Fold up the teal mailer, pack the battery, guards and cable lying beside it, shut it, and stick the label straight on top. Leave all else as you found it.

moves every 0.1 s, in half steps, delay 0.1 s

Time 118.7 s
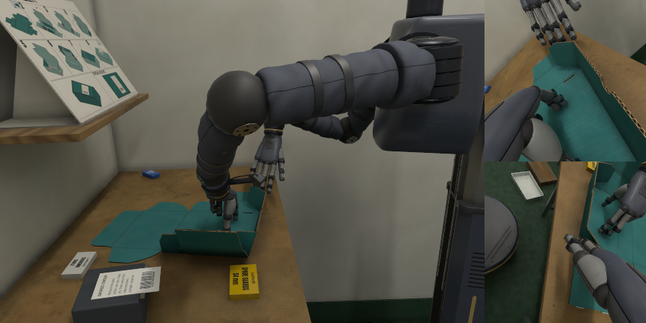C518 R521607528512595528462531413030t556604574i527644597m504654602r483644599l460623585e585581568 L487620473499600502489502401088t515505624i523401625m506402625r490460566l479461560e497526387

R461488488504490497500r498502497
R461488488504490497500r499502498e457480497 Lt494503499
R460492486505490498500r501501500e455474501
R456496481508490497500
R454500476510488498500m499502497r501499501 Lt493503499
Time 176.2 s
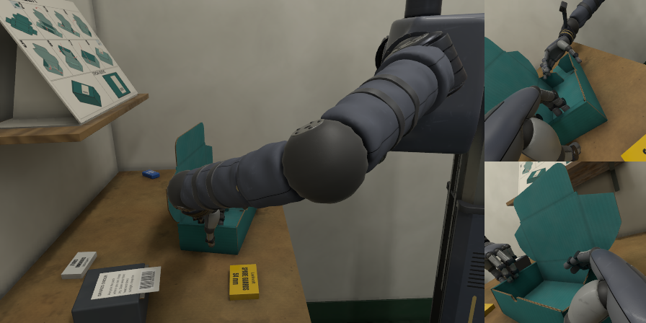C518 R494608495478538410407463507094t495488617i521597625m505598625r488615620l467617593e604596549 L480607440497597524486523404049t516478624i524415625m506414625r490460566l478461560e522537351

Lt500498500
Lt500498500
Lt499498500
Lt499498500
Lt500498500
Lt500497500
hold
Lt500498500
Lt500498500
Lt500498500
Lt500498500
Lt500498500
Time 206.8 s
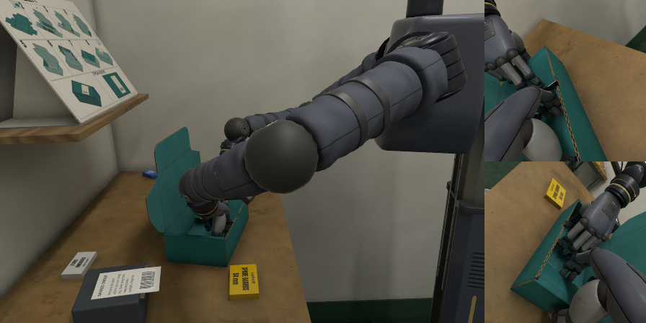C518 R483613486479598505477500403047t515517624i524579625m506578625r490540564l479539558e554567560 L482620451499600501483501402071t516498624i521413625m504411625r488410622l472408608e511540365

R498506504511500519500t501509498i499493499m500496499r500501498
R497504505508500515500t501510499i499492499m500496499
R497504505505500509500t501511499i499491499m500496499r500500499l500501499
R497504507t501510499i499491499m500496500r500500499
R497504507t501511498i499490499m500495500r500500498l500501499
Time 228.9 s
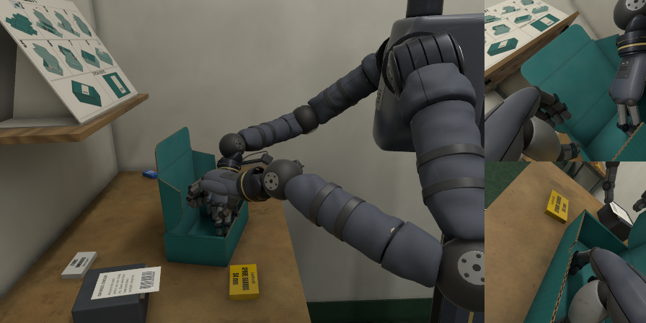C518 R487621470498600498475498403084t516494624i524593626m506592625r490540565l479539559e548567549 L479588437452582532567558454046t515484625i521423625m504423625r488423622l472419610e575582358

L490474522511478528500r500490500
L488474521512478526500l500498499
L488474521512478526500
L488472521512478526500
L487472523512480526500
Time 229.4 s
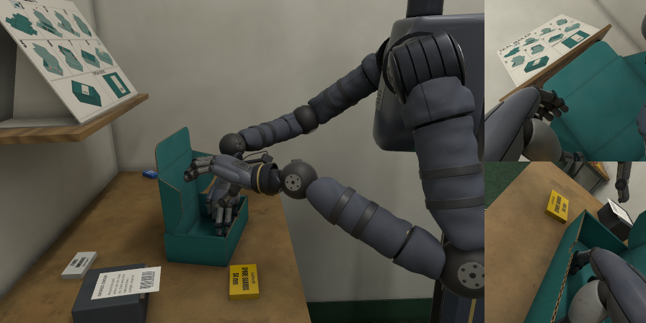C518 R487621470498600498475498403084t516494624i524593626m506592625r490540565l479539559e547567549 L476579442427562527557578475064t515493625i521414625m504414625r488413622l473411609e590596387

L479466525512480526500
L471456528510480525500
L456442532509484518500e465514587
L442434534506490512500
L430452526
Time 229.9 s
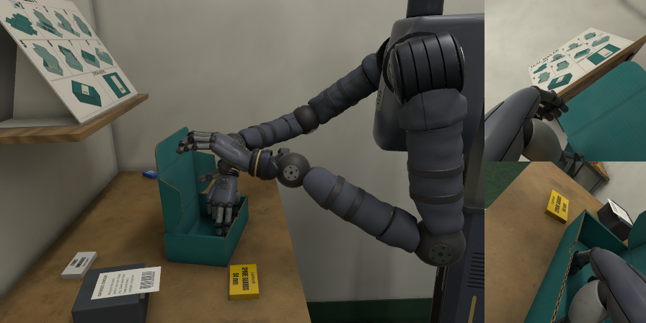C518 R487621470498600498475498403084t516494624i524593625m506593625r490540565l479539559e547567549 L467563450412544519543590490064t515493625i521414625m504414625r488413622l473411609e586601413

L428478521502498501500
L431504516
L440520514
L459534507
L479540503499500502500
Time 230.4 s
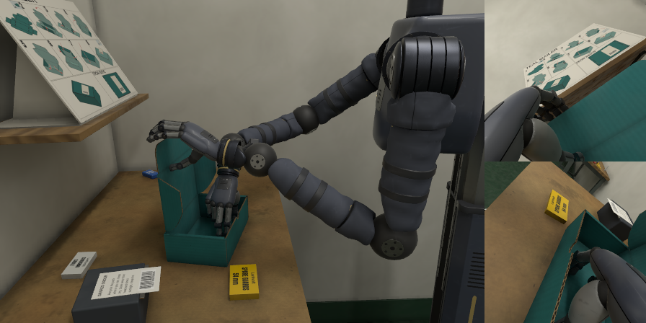C518 R487621470498600498475498403084t516494624i524593625m506593625r490540565l479539559e547567549 L452565454412543519542590491064t515493625i521414625m504414625r488413622l473411609e571601419

L496530500502500514500
L503516499505500527500
L507514499507500532500
L507514499509502533500
L507516499508500535500e513498510
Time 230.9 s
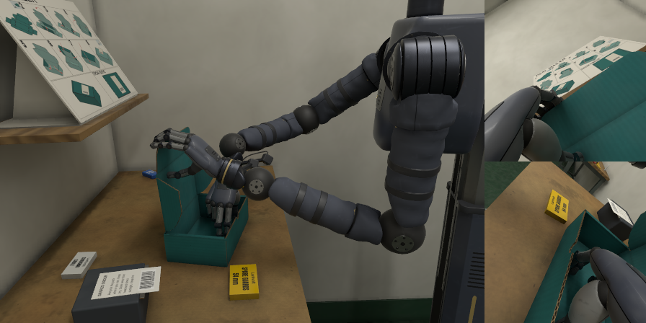C518 R487621470498600498475498403084t515494624i524593625m506593625r490540565l479539559e547567549 L454566454404521521521598496066t514493624i521411625m504414625r488413622l473411609e579600424

L507518499506500534500i499504501
L511524496507500532500t501500500e499500493
L514528493506500529500t501501500i500505501r500501499e499502484
L521536492503498512500i500507501e516502476
L524542492499498493500e533502472
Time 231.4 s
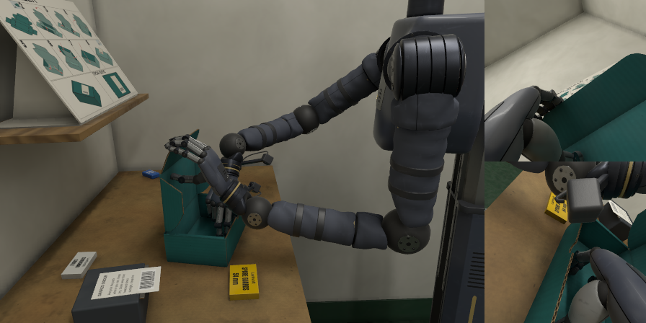C518 R487621470498600498475498403084t515494624i524594625m506593625r490540565l479539559e547567549 L462569452402496521496600501069t515493624i521406625m504413625r487409621l472411609e581600421

L524548492495500478500i500512501r500504500e545500471
L520548494494500471500i500514501r500505500e550496473
L516540494493500468500i499514500r500505500e545494479
L511536496492500465500i499511500e539492488
L505542498492500465500r500503501e531494495
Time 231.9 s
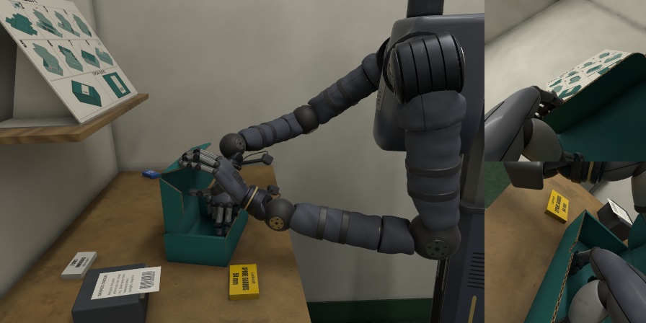C518 R487621470498600498475498403084t515494624i524594625m506593625r490540565l479539559e547567549 L468577451404519520519598496065t515493624i521414626m504413625r488414621l473411609e593599415

L498550499493500468500e523494507
L485554504494500475500
L479550503497500483500m500501500r500499500
L499530497i500507500m500502500r500498500
L528508489m500503500
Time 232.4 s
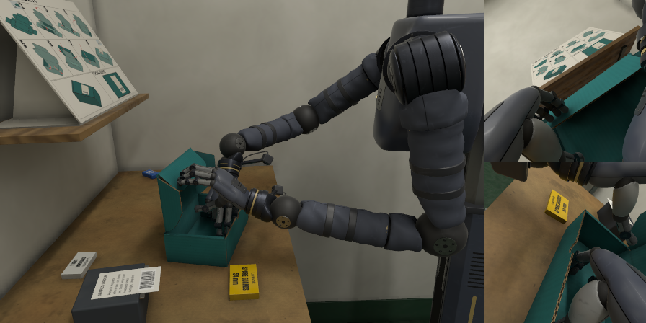C518 R487621470498600498475498403084t516494624i524593625m506593625r490540565l479539559e547567549 L468588450409536519536593493064t515493624i521417626m504413625r488414622l473411609e596598416

L542494482497502492500i500504500m500501500
L541492480496502485500r500499500
L528496478495504478500i500501500m500499500
L517500479493506472500i500500499
L512500479492506470500i500496500e507498472
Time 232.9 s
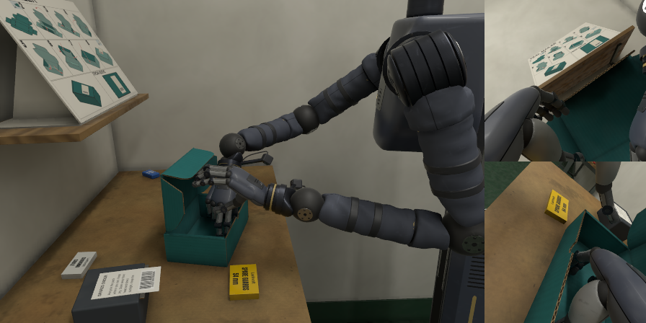C518 R487621470498600498475498403084t516494624i524594625m506593625r490540565l479539559e547567549 L479586445416550520549586488062t515493624i521419625m504413625r488413622l473411609e606595411

L510500478492504470500i500495500e498500463
L510502478492504470500i500496500e488502455
L509502480493504472500e482502449
L503502488495504482500i500499500e485502466
Le494500488
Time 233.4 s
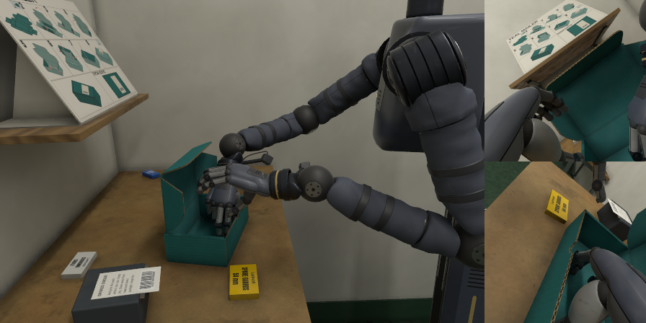C518 R487621470498600498475498403084t516494624i524593625m506593625r490540565l479539559e548567549 L484586440432570520567571480065t515493624i521414625m504413625r488413622l473411609e603596400

hold
hold
hold
hold
R505494509
R505448509499504497500
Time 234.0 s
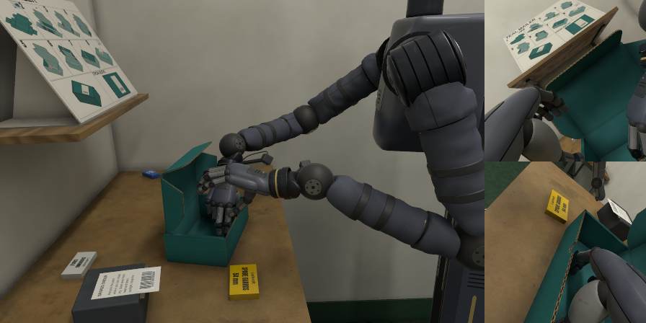C518 R487620471499600499475499403082t515497624i524594625m506595625r490540565l479539559e548567550 L483587440432571520568571480065t515493624i521414625m504413625r488413622l473411609e603596400

R506406501496516500500
R515394501497528501500t499500500i500501500r500500501l500500501
R525418521500534500500e511474547
R525446545501536498500e522480555
R526470566502538496500
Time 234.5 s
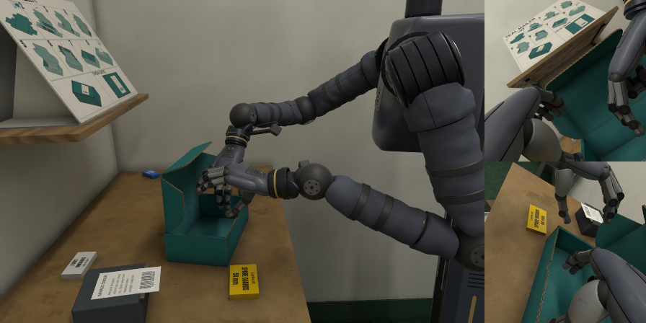C518 R492598476499600498452498412081t515499625i524595625m506595626r490540566l478539559e550560561 L483587440432571520568571480065t515493624i521414625m504413625r488413622l473411609e603596400

R527478573503536499500
R525488568503528499500
R519494558501520498500
R514498555501516498500
R511498556501514498500
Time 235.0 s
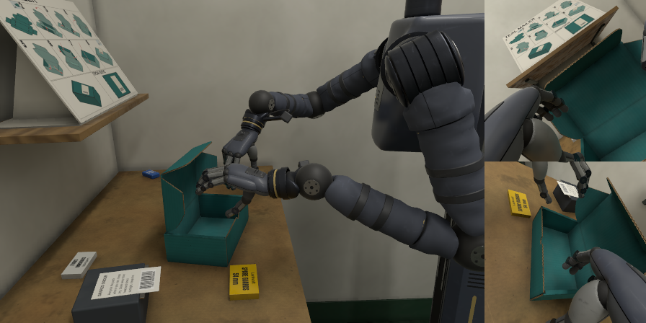C518 R497594494500600500431499427081t515499625i524595625m506595626r490540566l478539559e561559575 L483587440432571520568571480065t515493624i521414625m504413625r488413622l473411609e603596400

R506500556502512501500
R499502557504510502500
R495502557504510502500
R489502555504508502500
R474504541506506505500
